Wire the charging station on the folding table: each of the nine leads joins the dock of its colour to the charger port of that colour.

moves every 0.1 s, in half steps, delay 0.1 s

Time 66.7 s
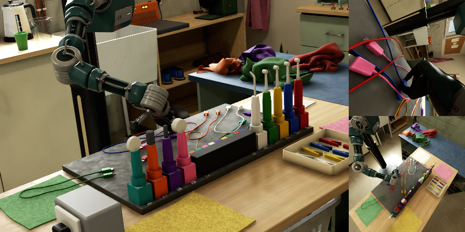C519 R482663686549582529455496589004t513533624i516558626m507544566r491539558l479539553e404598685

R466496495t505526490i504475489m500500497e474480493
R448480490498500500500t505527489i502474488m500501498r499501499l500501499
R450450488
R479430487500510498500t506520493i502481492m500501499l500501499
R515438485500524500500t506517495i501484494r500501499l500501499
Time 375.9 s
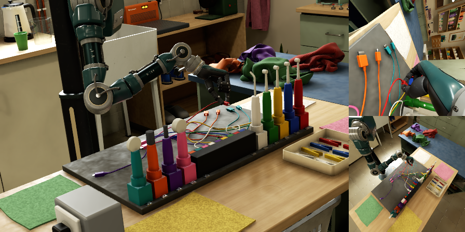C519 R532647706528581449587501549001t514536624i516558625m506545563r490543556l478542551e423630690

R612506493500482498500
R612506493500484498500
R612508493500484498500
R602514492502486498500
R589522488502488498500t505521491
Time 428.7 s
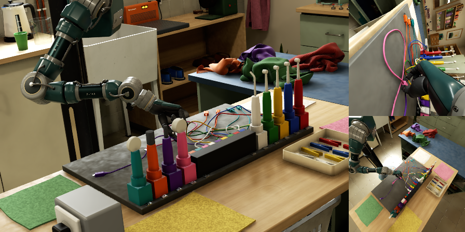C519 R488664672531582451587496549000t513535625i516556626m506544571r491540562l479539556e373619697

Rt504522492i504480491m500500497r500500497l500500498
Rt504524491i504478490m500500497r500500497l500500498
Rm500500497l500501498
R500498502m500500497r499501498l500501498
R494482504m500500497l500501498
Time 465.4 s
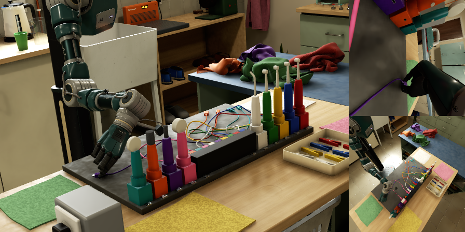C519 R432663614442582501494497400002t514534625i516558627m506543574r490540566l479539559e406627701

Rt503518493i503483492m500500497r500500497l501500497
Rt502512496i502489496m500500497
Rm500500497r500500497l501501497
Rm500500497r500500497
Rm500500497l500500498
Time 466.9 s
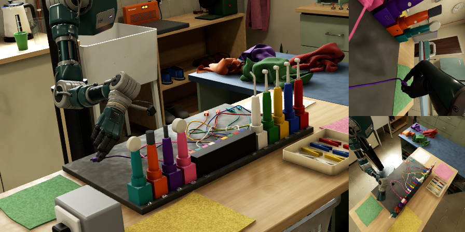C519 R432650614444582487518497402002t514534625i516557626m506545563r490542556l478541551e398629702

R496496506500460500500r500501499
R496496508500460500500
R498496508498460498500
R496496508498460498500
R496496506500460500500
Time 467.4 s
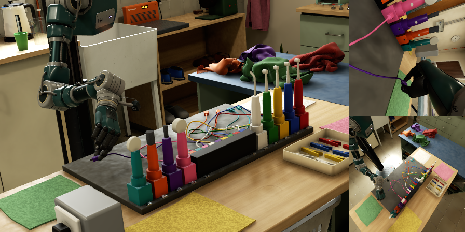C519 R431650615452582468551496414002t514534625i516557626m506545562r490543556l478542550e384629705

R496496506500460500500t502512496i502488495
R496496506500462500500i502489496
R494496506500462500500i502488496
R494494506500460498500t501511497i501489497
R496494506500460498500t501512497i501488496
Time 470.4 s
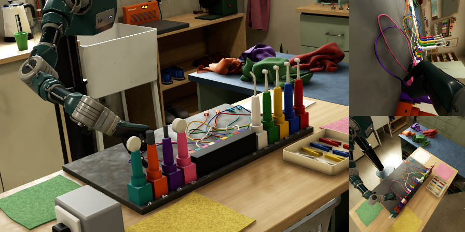C519 R466655609540582458577495563002t514534625i516557625m506545562r490543556l478542550e381602676

hold
R511498488498500498500
R523498473498500496500
R529498467
R525498473500500498500
R513496487
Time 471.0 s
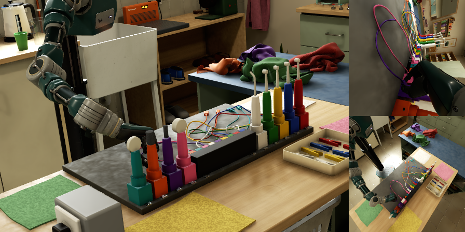C519 R470655604542581458577494563002t514534625i516557625m506545562r490543556l478542550e389602674

hold
R498496504
hold
hold
hold
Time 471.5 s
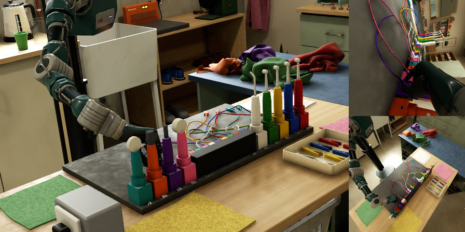C519 R472655602542580458577493563002t514534625i516557625m506545562r490543556l478542550e394601673

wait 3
R500498502
R502498500
R504498500
R504498498
hold
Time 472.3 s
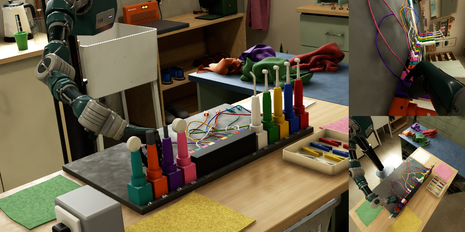C519 R473655601542580458577493563002t514534625i516557625m506545562r490543556l478542550e395600673

R502498500
R502496500
R502496498
R502498498t501514496i502488496
R502498498t501516495i502485495
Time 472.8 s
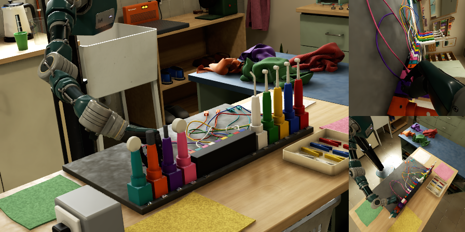C519 R473655601542581458577493563002t515534625i516557625m506545562r490543556l478542550e398599673

R502496498t501519494i502483493
Rt501521493i503481492
R502498498t501523491i504479490
Rt502526489i504477489
hold
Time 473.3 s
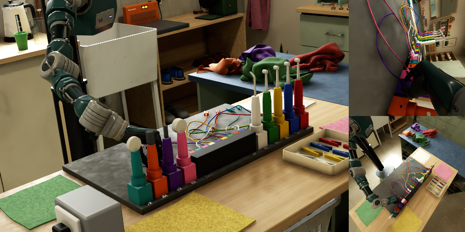C519 R473655600542581458577493564001t515534625i517556625m506545562r490543556l478542550e399599673

Rt502525490
hold
R506496500t504534484i504470483
R508496498t504536482i504468481
R512496495i505468481
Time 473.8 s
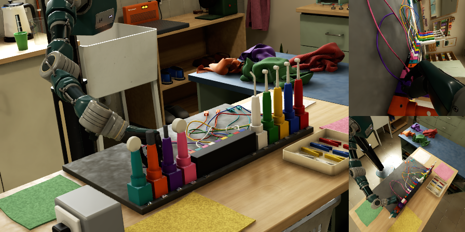C519 R473655600541581458577493563001t515534625i518555625m506545562r490543556l478542550e399599672

R514494491
hold
R512496493498500498500
Rt505538481
hold
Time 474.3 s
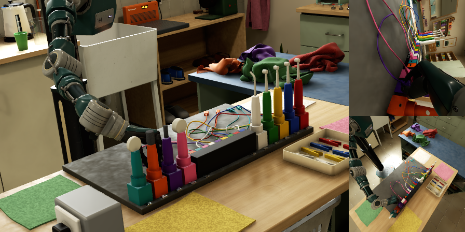C519 R473655599542581459577493564002t514532625i517553624m506545562r490543556l478542550e402597672

hold
R512498495t506540480i506470482
R514498493t506541479i506469481
R516498493
R518500495
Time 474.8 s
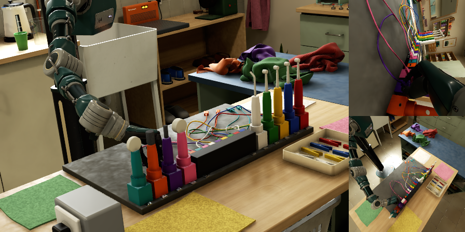C519 R474654599542581458577493564001t512532625i517552624m506545562r490543556l478542550e403597672

R510502500
R508500498
hold
hold
hold
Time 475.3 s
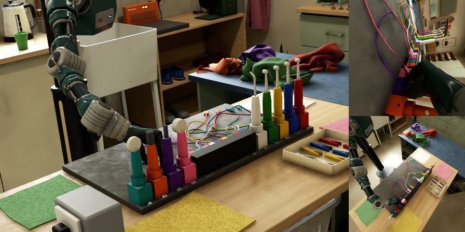C519 R475654598542581458577493564001t512532625i517552623m506545562r490543556l478542550e405596671

R510502496
hold
R512502495
R514502493
hold
hold
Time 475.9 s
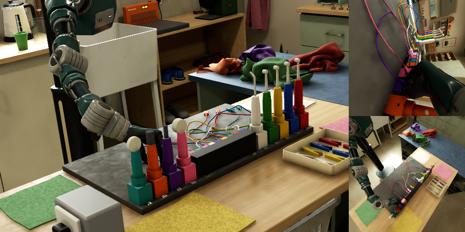C519 R475654598542581459577493564001t513532625i517552624m506545562r490543556l478542550e408594671

hold
R508504496
R506506498t507540480i506470482
R506508498
R506508498
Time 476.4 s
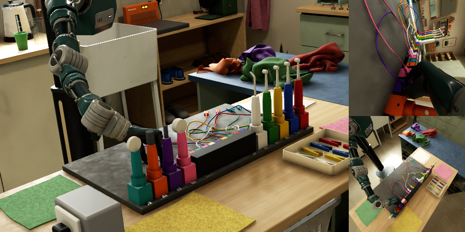C519 R475654598542581458577493564001t512532625i517553624m506545562r490543556l478542550e408595671

Rt508539481i506471483
hold
hold
R506504498494502496500
R504504502488502491500
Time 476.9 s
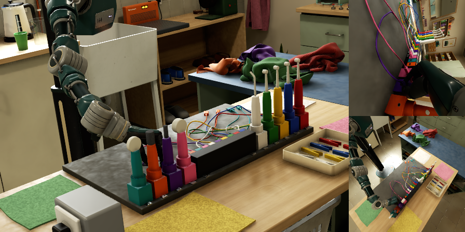C519 R475655598542580458577493564001t512532625i517553624m506545562r490543556l478542550e407595671

R504504504486508489500
R506504506486512489500
R508502506484514489500
R510502506486512489500
R508500504492508492500
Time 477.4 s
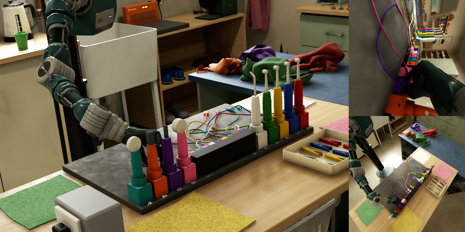C519 R475655599544572446581494559001t511532624i517552624m506545562r490543556l478542550e395604675

R506500502496504496500
hold
hold
R508498502500504500500
R510498504500508498500t510541480i507470482
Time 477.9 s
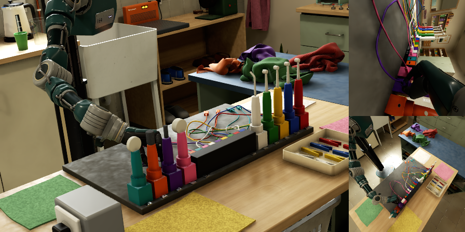C519 R475655599544569443582493556001t511532624i517552624m506545562r490543556l478542550e392606677

R512498503498510498500
R514500501498508498500
R514500499500508500500
R514500499500506500500
hold
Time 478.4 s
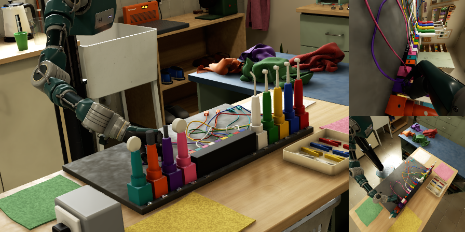C519 R476655599540569440587493550002t511532625i517551623m506545562r490543556l478542550e390607678

hold
R510502496
hold
hold
R510504498496500498500
R510506500492500496500e502504504
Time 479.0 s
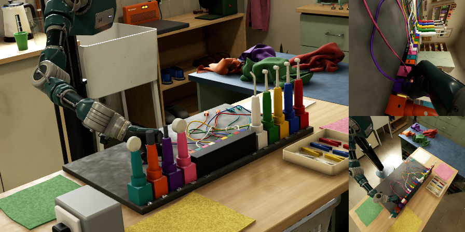C519 R476655599539569440587493549002t511531625i517551623m506545562r490543556l478542550e390607678

R510508500490500494500
R510508500492500494500t510543479i506472483
R512508499492500496500
R514506499494500496500
hold
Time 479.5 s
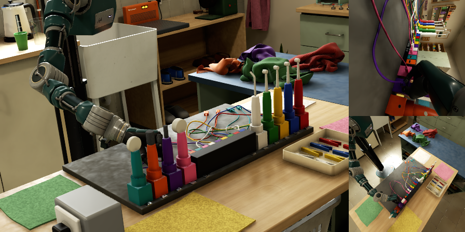C519 R476656599541564435587493549002t511531625i517551623m506545562r490543556l478542550e388609680

Rt509542479i506471482
R512504497
hold
hold
R512502497504498496500
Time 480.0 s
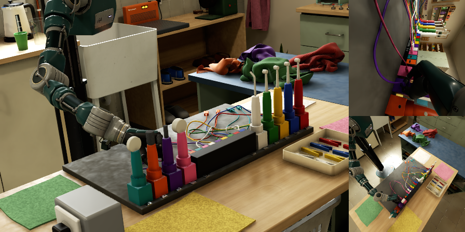C519 R476656599542563434587493549002t510530625i517550623m506545562r490543556l478542550e388610680

R512502495510498494500
R514502493512498493500
R516502493510498492500
R516502493508498494500
R516504493506498496500
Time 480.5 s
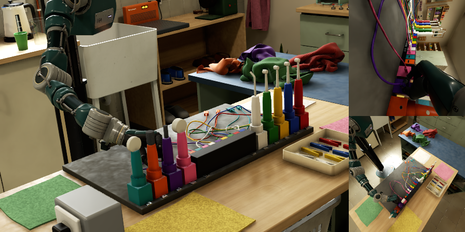C519 R476656599545565439586486548002t509530625i518548622m506545562r490543556l478542550e391610680

hold
hold
R508502498t511542481i505476485
R498498502t510538485i504480489
R496496506500498498500t510535487i504482491
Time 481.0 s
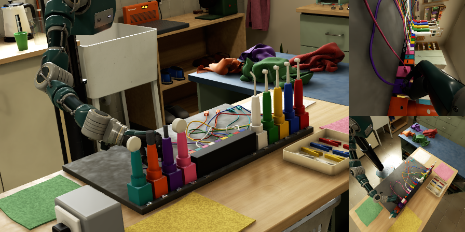C519 R476656599546566441586483548002t508530625i518548622m506545562r490543556l478542550e392609680

R496496510t510532489i503484492
R491496516500496504500t510530489i503485492
R483494521502490508500t509529490i503485492
R473492529503486514500t510527491i503485493
R465492528503486516500t509518495i501490496
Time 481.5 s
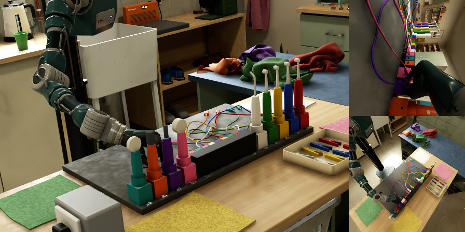C519 R475656601546567442585485551001t508532624i517551624m506545562r490543556l478542550e387609680

R467494527503486516500t509512498i501496499
R475496521503488512500t508511498i501495498
R487498513502492508500i501492497
R494498508t503511497
hold
